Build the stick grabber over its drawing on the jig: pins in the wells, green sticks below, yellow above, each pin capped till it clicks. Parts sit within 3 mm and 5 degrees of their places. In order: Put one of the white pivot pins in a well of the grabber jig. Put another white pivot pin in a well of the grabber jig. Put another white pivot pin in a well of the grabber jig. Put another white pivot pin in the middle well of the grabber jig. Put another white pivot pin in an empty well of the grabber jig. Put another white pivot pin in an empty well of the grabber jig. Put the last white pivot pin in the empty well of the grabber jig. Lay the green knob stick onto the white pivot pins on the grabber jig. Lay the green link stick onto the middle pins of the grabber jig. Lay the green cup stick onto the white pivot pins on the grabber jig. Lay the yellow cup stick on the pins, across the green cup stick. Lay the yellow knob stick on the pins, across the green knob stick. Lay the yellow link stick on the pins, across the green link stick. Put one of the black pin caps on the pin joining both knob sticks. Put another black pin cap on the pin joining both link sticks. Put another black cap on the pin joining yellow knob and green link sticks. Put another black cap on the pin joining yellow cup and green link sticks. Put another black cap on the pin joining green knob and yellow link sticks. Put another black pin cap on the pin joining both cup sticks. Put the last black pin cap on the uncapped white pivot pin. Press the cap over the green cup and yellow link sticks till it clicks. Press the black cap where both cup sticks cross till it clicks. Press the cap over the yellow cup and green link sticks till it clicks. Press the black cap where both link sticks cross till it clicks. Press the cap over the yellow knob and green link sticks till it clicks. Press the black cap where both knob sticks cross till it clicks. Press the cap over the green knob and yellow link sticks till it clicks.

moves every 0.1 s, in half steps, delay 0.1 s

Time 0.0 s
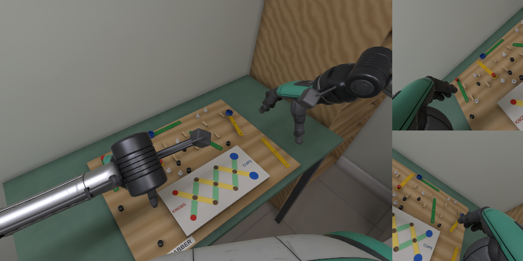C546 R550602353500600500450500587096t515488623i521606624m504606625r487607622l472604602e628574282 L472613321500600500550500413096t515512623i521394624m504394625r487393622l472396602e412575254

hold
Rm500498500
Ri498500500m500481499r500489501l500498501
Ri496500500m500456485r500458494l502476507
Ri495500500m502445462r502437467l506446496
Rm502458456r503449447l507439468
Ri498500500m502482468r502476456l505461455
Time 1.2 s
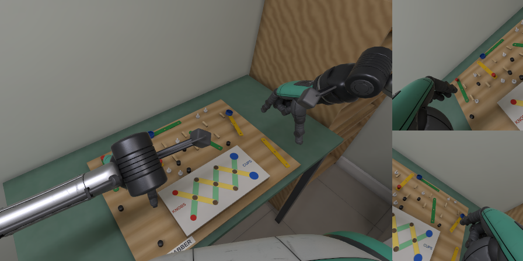C546 R550602353500600500450500586072t515488623i516605624m506544575r490540569l479539560e628574282 L472613321500600500550500413096t515512623i521394624m504394625r487393622l472396602e412575254

Rr500500498 Li496500500m500544485r500542494l502524507
Rr500500499 Li495500500m502555462r502564467l506554496
Lm502542456r503551448l507561468
Li498500500m502518469r502524456l504538454
Ll502512463
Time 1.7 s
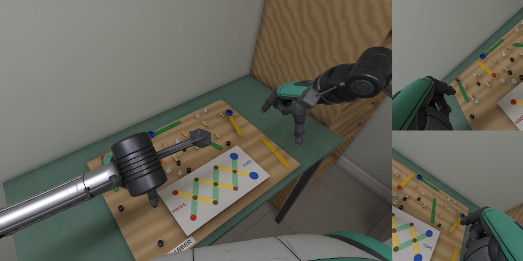C546 R550603353500600500450500586072t515488623i516605624m506544575r490540566l479539560e628574282 L472613321500600500550500414072t515512623i516396624m506455585r490460581l478458587e412575254

Lm500501494l500500483
Lm500500495r500499495l501500494
Lr500499496 B501496501
B503486504
B506473509
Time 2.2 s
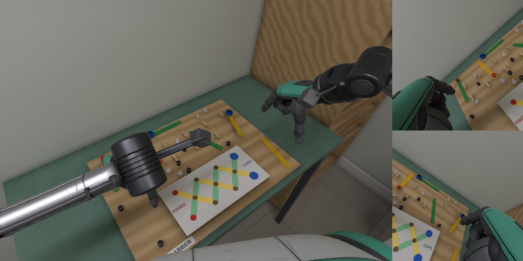C546 R550602353500600500450500586072t515488623i516605624m506544575r490540566l479539560e629574282 L472613321501600501550500414072t515512623i515394624m506456575r490460567l479461559e413575254

B510460513
B513449516
B514443517
B515440518
B515442518
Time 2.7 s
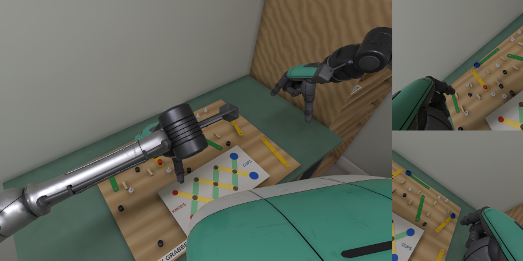C546 R562603372500600500445500584072t515488623i516605624m506544575r490540566l479539560e642574303 L486613336500600500555500416072t515512623i515394624m506456574r490460567l479461559e427575264

B513446518
B511454515
B509464512
B506476507
hold
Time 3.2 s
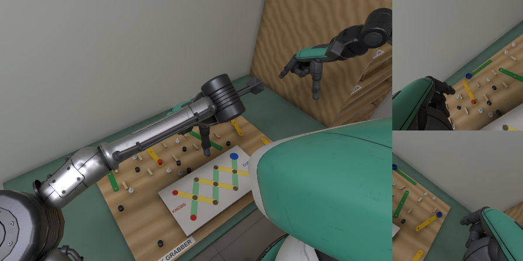C546 R573603393500600499440500580072t515488623i516605624m506544575r490540566l479539560e658574331 L499613353500600500559500420072t515512623i515394624m506456574r490460567l479461559e446575279

L494498493
hold
hold
hold
hold
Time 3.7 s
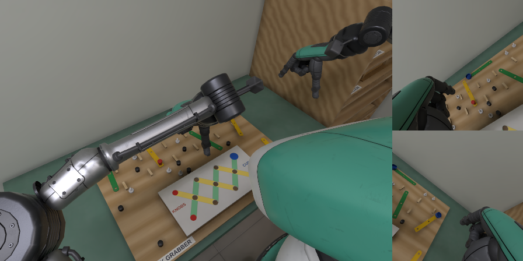C546 R572602392500600500440500580072t515488623i516605624m506544575r490540566l479539560e658574331 L498613352500600501560500420072t515512623i515394624m506456574r490460567l479461559e446575279

hold
hold
hold
R498500499
R497510503500496500500
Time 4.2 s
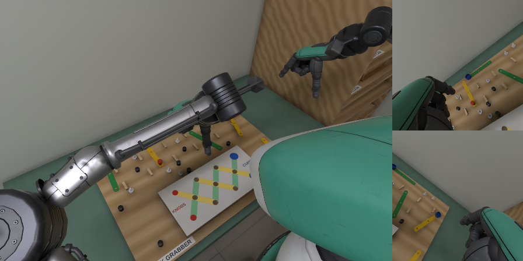C546 R572603393500600500441500580072t515488623i516605624m506544575r490540566l479539560e658574331 L498613352500600500559500420072t515512623i515394624m506456574r490460567l479461559e446575279

R490524507497490501500e501522522
R480540506495484502500e501538538
R466556507495476502500e495550550
R453570503495470502500e489560561
R438580497495464502500e483572569
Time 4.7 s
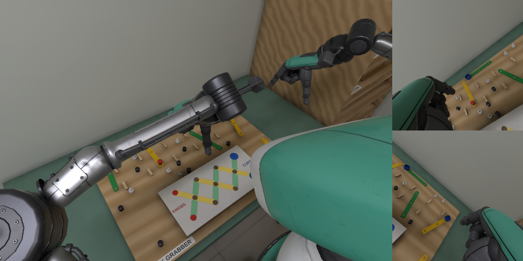C546 R567613394499600496430502571072t515488623i516605624m506544575r490540566l479539560e658581338 L498613352500600500559500420072t515512623i515394624m506456574r490460567l479461559e446575279

R425584487497458501500e472574573
R413586475499454502500e460574576
R403584462502450501500
R400578450504450502500
R406570441504452502500e440558557
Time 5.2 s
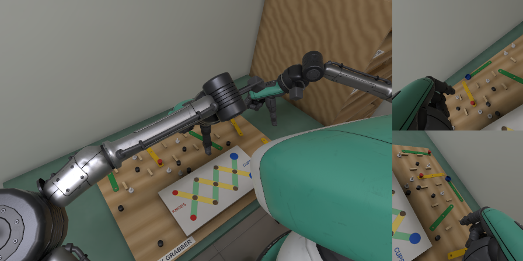C546 R545635387501600495407503536072t515488623i516605624m506544575r490540566l479539560e649601357 L498613353500600500559500420072t515512623i515394624m506456574r490460567l479461559e446575279

R415558439505456502500e441546546
R429544443505460502500e446536538
R446532450505468502500e456528526
R462522466504480502500e470520518
R482510481502490501500
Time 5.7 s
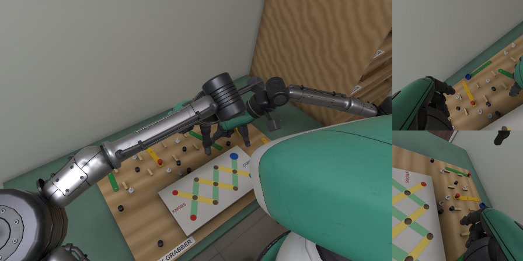C546 R525647373501600499400501502072t515488623i516605624m506544575r490540566l479539560e633613369 L498613353500600500559500420072t515512623i515394624m506456574r490460567l479461559e446575279

hold
R501498498
hold
hold
R486500498t500504501i500496501 L487514499500508500500t500496501i500504501
R467500496t500510501i500491501 L471530496500516500500t500490501i500509501
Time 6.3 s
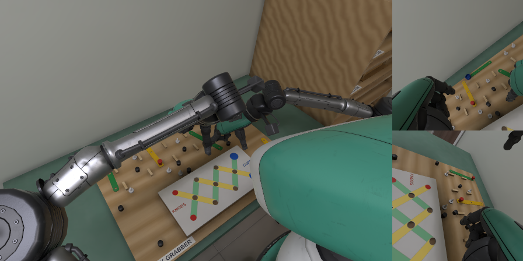C546 R524648372500600500400500499072t515488623i516605624m506544575r490540566l479539560e631614370 L498613353500600500559500419072t515512623i515395624m506456574r490460567l479461559e446575279

R440500493t500511501i500489501 L448554495500528500500t500489501i500511501
R421500491501498503500t500513500i500487500 L430570495500538500500t500487500i500513500
R409502488t500512500i500487500 L420580493500544500500t500488500i500513500
R407508488t500513500i500487500 L418582492500546500500t500487500i500513500e460562408
R409522488t500514500i500487500 L421580491500546500500t500486500i500513500e471552411
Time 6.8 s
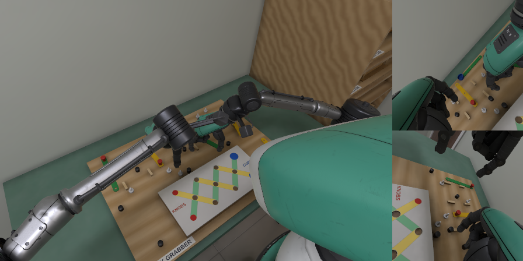C546 R503649369500600500400500498041t515508624i516584625m506544575r490540566l479539560e609622377 L480632351500600500527500404041t515492624i516416625m506456574r490460567l479461559e434591260

R411540489t500512500i500488500 L421580491500546500500t500488500i500513500e482548422
R411554489t500510500i500488500 L420582493500546500500t500490500i500512500e488548433
R414558491t500509500i500489500 L420582493500548500500t500491500i500511500e494540445
R433544494t500509500i500496500 L420580493502546501500t500492500i500504500e498532460
R457532494501500503500t500502500i499496500 L426576494502544501500t500498500i499504500
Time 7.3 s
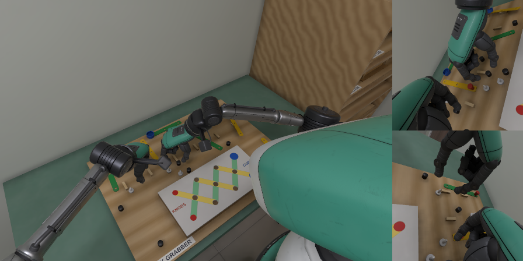C546 R482660367500600500400500498018t515523624i516568625m506544575r490540566l479539560e591627377 L461651349500600499489499401018t515477624i516432625m506456574r490460567l479461559e431601246

R479522497t500503500 L443562495500534500500t500497500
R494514499i500498500l500500499 L462538497502524501500t500499500i500502500
R502512501t500507499i501494499m500500498r500500498l500500498 L481524498502512501500t500493499i501506499m500500498r500500498l500499499
R503508499t500501500i500499500m500500499r500500499l500500499 L496516498t500499500i500501500m501500500r500500499l500499500
Rt500504499i500495499 L502510501t500496499i500504499m500500499
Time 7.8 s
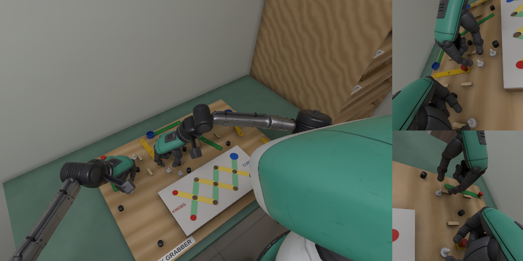C546 R478665366499600500400499498010t515529624i516564625m506544573r490540565l479539559e586630376 L449664348500600500468500405010t515472624i516437625m506456573r490460566l479461559e431607243

R500500500t500499500i499502500m500500501r500500501l500500501 L502506501t499501500i499498500m500500501r500500501l500500501
L500504500
Lt500501501
hold
hold
hold
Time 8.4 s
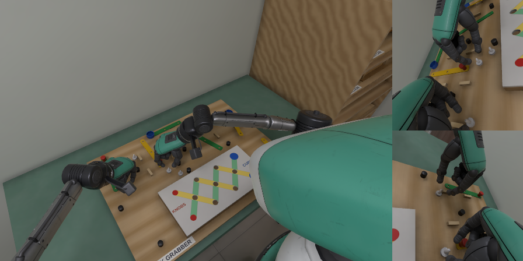C546 R478665366499600500400499498011t515528624i515565625m506544574r490540566l479539560e586630376 L449665348500600500468500405011t515472625i515435625m506456574r490460566l478461560e431607243

hold
R501512498t500504500i500497500 L501510498t500493500i500503501
R501524498 L501522498
R501524498t500504500i500497500 L501526498i501504500
R499516497t500503500i501496500 L500518500500502500500t500494500i501507500
Rt500503500 L500508500t500495500i501506500
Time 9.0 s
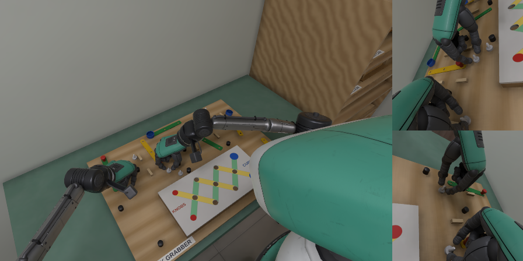C546 R478669366499600500400499498005t515532624i515562625m506544574r490540566l479539560e587632375 L449670348500600500468500405003t515465625i516439626m506456574r490460566l478461560e432608243

R500502500t499503500i500496500 Lt500495500i501506500
Rt500503500i500496500 Lt500494499i501507499
Rt500503500i500496500 Lt500496498i500505498
Rt500503500i500496500 Lt501492497i501509497m500500498r500500498l501500498
Rt500503500i501496500 Lt501487495i502512495m500500497r500500497
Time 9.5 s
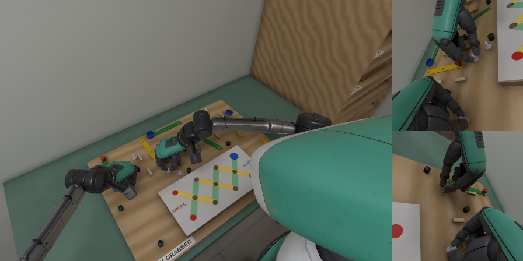C546 R478670366499600500400499498000t515537624i516556625m506544574r490540566l479539560e587632375 L449670348500600500467500406000t515462625i516444626m506456574r490460566l478461560e432609244

Rt500501500i500499500 Lm500500497l501500497
R501498498t501505498i501495498m500500499r500500499l500500499 Lm500500497r500500497
R503488499501500498500t501509497i501491496m500500497r500500497l501500497e500488504 Lt502488496m500500497r500500497l501500498
R509476500t501510496i502490496 Lm500500497r500500497l500500498
R531460498501500498500t501511496i502490496m500500497r500500497
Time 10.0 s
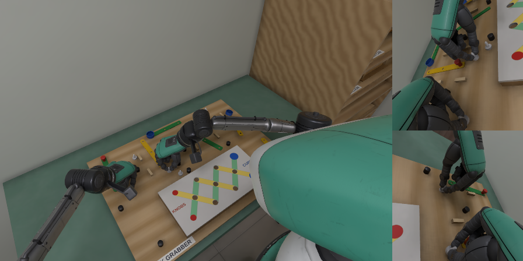C546 R478668366499600500400499498000t515538624i516554625m506544572r490540564l479539558e587631375 L449670348500600500467500406000t515461624i516445625m506456569r490460562l479461556e432609244

R559452495500500496500m500500497r500500497l501500498 Lm500500497r500500497l500500498
R582456497500500496500t501510497m500500497l501500498
R596470496499500493500m500500497r500500497l500500498 Lm500500497r500499497l500499498
R601486494499500493500m500500497r500500497l500500498
R602496492499500493500 Lm500500497r500499498l500499498
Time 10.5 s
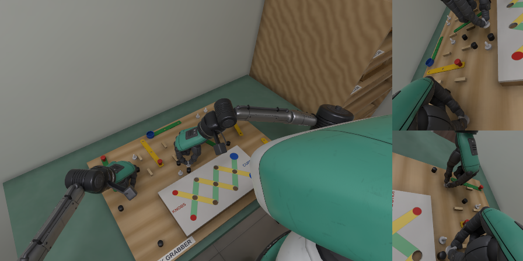C546 R497659365503600501400503498000t515538624i517554625m506544568r490540560l479539555e600626377 L449670348500600500467500406000t515461624i516445625m506456565r490460558l478460553e432609244

R602500492500500491500m500500497r500501497l500501498
R601502494500500491500
R599508493500500491500m500500497l500501498 Lm500499499r500499499l500499499
R595516493499500493500
R574518495498498495500m500501498r499501499l500501499
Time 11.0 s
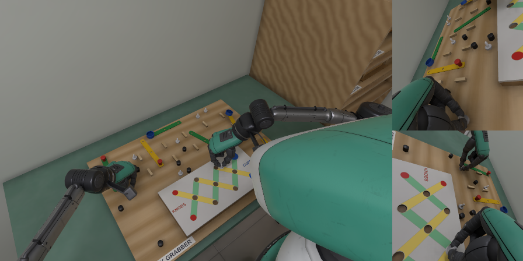C546 R523660364509600501400509499000t515538624i517554625m506544564r490540557l479541552e625620373 L449670348500600500467500406000t515461624i516445625m506455563r490459556l478459551e432609244

R549518498498498495500 Lr499498499
R524512500
Rt502510497r500502499
hold
hold
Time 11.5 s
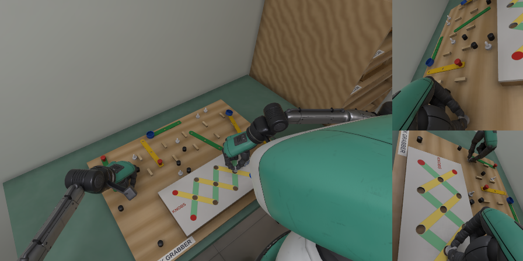C546 R532663363512599500401512498000t515538624i517554625m506545563r490543556l478541551e635615368 L449670348500600500467500406000t515461624i516445625m507455562r490457555l478458551e432609244

R500504500501502498500
R500510500
R500510500
R500506500
R500504500500500504500
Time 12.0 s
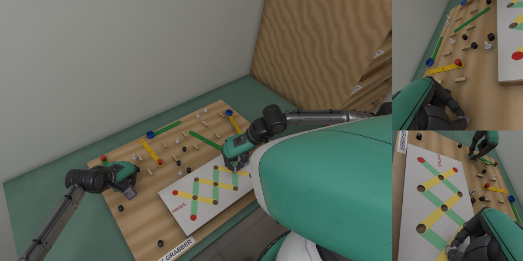C546 R532665363512599500401512499000t516538624i517554625m506545563r490543556l478541551e635616368 L449670348500600500467500406000t515461624i516445625m507455562r490457555l478458551e432609244

R501502498500500511500
R505504498499500522500
R509504500501500529500
R509502500500500520500
R504500500500500509500
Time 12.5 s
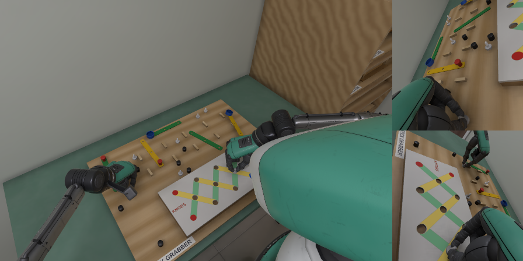C546 R533666363497600500400497499000t516538624i517554625m506545563r490543556l478541551e642612363 L449670348500600500467500406000t515461624i516445625m507455562r490457555l478458551e432609244

hold
hold
Rt501508498i501493498 L516488503
R500500500t500503499i500498499 L535476504497500501500
Rt500499500i500501500 L561462509495500502500
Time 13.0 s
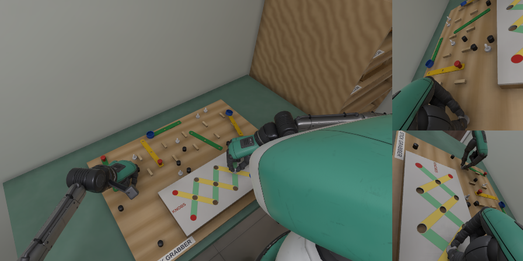C546 R533666363495600500400495499000t516538624i517555625m506545563r490543556l478541551e644610362 L452669348500600500467500406000t515461624i516445625m507455562r490457555l478458551e432609244

Rt500498500 L581456514495498502500e500476535
R500498500t500498500i500501500 L593466517495500502500
R500494500t500498500i500502500 L596482516493500501500t503488496
R500486500t500494500i499506500m500500502r500499501l500499501 L596494516493500501500
R500478500t500493500i499508500r500499502l501498503 L596496516495500502500
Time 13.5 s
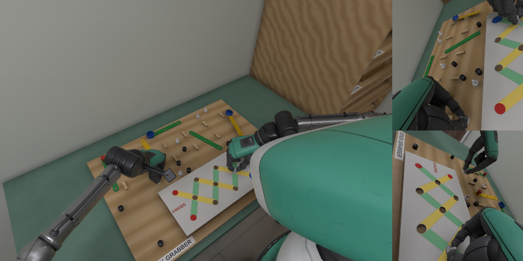C546 R533665363495600500400495499001t515535624i517557625m506545563r490543556l478541551e644610362 L474661352498600494467494406000t516461624i516445625m507455562r490457555l478458551e432605254

R496470509m500499507r500498506l501498505 L596498516495500502500e518490569
R490466524i499504500m500497506r500499504 L596500516495500502500
R477476553499500497500m500499507 L583504515495500502500
R467490580m500500505r500500502l500500502 L569508513496500500500
R458498595e445530535 L540510509497500501500
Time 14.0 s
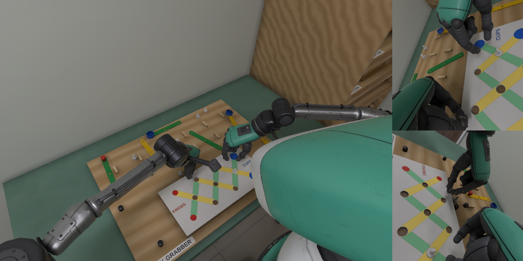C546 R529659373496600500400496499010t515529624i515565625m506543572r490541561l479539556e638613366 L499662356496599489467488406000t516461624i516445625m507455562r490457555l478458551e438604274

R457500599501500498500m500500502r500500502l500500502e441526535 L518508504
R456498601r500500502l500500502e435524535
R457498599m500500501r500500502
R456498601503500499500r500500502l501500502
R456500601r500500502 L500500500
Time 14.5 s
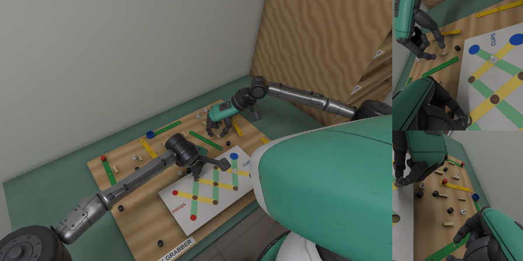C546 R517659400498600499400498498010t515529624i515565625m506543574r490541564l478539559e621620375 L501663357495599489468488406000t516461624i516445625m507455562r490457555l478458551e439604276

R457500603501500498500
R457502603r500499501
R456514601503502499500
R458526595
R470530574
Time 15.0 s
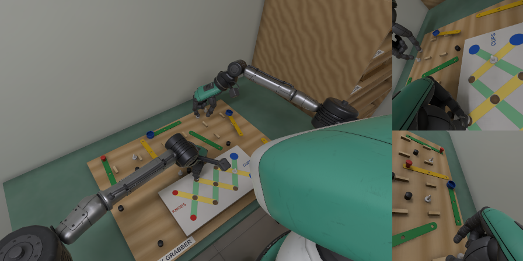C546 R506661424499600499400499498010t515529624i515565625m506543574r490540566l479539560e601622379 L501663357495599489467488406000t516461624i516445625m507455562r490457555l478458551e439604276

R480526550503500499500
R491516526
hold
Lt501488496
hold
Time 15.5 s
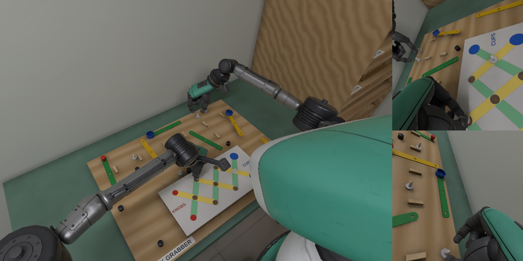C546 R502665433499600500400499498010t515529624i515565625m506543574r490540566l479539560e587621379 L501663357495599489467488406000t516461624i516445625m507455562r490457555l478458551e439604276

R503502499t500502500i500498500
R503512499t500504500i500496500 L498506499
R501524498501500498500t500504500 L497510497498498499500
R500524500t500504500i501496500 L497510497
R500518500t500504500i501496500e500498500 L498506499
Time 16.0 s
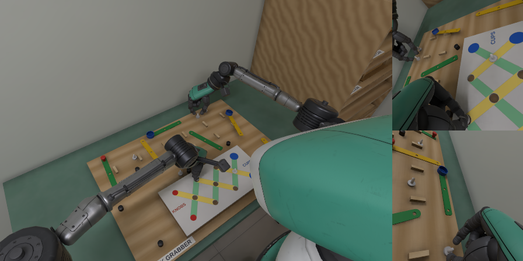C546 R502668433500600500400500498005t515532624i515562625m506543574r490540566l479539560e587622379 L501664357496599488468487406000t516461624i516445625m507455562r490457555l478458551e439605276

Ri500496500 L500504500505500498500
Rt500504500i500496500 L501502498511500496500
Rt500504500i500496500 L498504495520500494500
Rt500504500i501495500 L497504492527500492500
Rt500504500i501495500 L499504493520500494500
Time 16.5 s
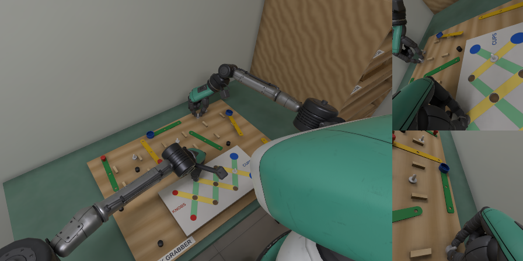C546 R502670433500600500400500498000t515537624i516556626m506543574r490540566l479539560e587622379 L501666356499600498468498405000t516461624i516445625m507455562r490457555l478458551e437607272

R500500500t500503499i501496499l500500499
Rt501508497i501493497m500500498r500501498l500500498
Rt501511495i501490495m500500497r500500497l500500497
R502498496t501511496m500500497r500500497 Lt500491497i501509497
R501488483t501511496i502489496m500500497r500500497l501500497 Lt500497499i500503499
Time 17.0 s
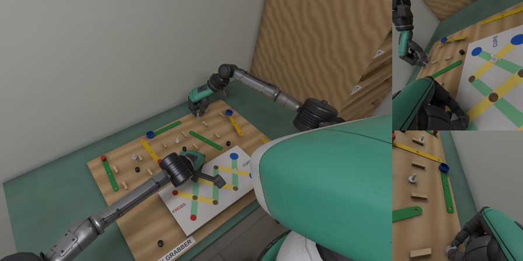C546 R502670433500600500400500498000t515539624i516555625m506543571r490540564l479539557e587622379 L501666356501600505468505405000t516461624i516445625m507455562r490457555l478458551e436609268

R504476465t501511497m500500497r500500497 L500500500t500501500i500499500
R511460439501500498500m500500497r500500497l501501498 Lt500501500i500499500
R515450415500500496500m500500497r500500497l500500498 Lt500502500i500498500
R515456402500500496500 L501498498t500502500i500498500
R515472397498500495500m500500497r500501497l500500498 L498496499t500506500i499494500m500500502r500501501l500501501
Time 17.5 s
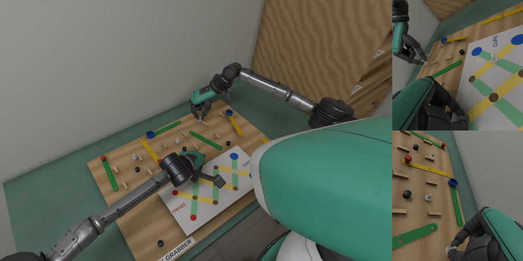C546 R505661416502600501400502498000t515539624i516555625m507544567r491540559l479539554e602621379 L501666356501600504468505405000t516464625i516443626m507455562r490457555l478458551e436609268

R516488398498500495500 L497492501t500508500i499492500r500501502e498488499
R516496398498500495500m500500497l500501498 L491488505500498500500m500501507r500501505l501502505
R516500398498500495500 L469488515498492499500m500503506r500501504l501501504
R516498400498500495500m500501498r499501499l500501499e531492494 L443488525498484499500m500501507r500502507l501501506
R516500400498500495500 L419492536498478499500m500500505r500501505
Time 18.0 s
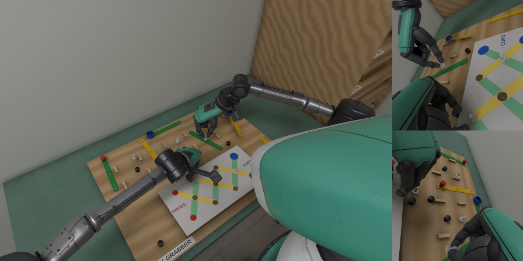C546 R509659391506600501400506498000t515539624i517555625m507544564r491541557l479540552e612621377 L496664358501600504472504404010t516471625i515435626m507457569r490459560l478460555e436607268

R514500399500500496500 L405498541499474502500r500501505l501501504
R516500398498500495500t502511496r500501499l500501499 L400500544497472501500r500500502l500500502
R516500400498500495500 L399500545497472501500m500500501e500494504
R515508402 L399498545497472501500e502492510
R513514405500498496500 L401500546499472502500e504496515
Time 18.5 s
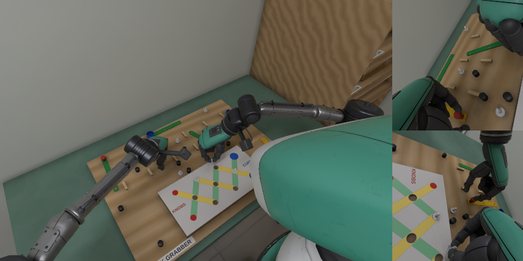C546 R514659365510599501401510499000t515539624i516555625m507545563r490542556l478542551e617620376 L471664369501600502495502400011t516472625i515434626m507457573r490460566l478461560e435606266

R512516427 L402502544499472502500e507500518
R508518451499500497500 L407506542498474499500e509504524
R503510477 L429508532500480500500e508504521
R501504492 L454510521499486502500
L476504509
